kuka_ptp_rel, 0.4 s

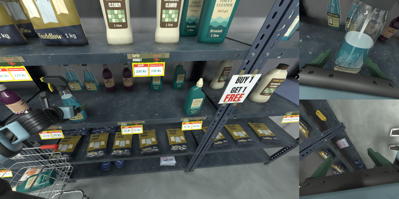R joints -18 22 7 115 -145 46 -91, 272 -332 649, 49 20 -85, -87 9 -48, 110. L joints 16 70 -2 120 19 -51 60, 530 482 973, 86 21 -47, 24 -97 1, 103. Torso joints 447. Base. Head 10 39. Camera 175 15 1372, 77 14 -63, 17 -98 0

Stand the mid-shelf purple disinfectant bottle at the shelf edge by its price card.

L: PTP_REL {A1 -17.74, A2 -1.67, A3 15.37, A4 8.37, A5 -4.45, A6 -3.51, A7 3.09}
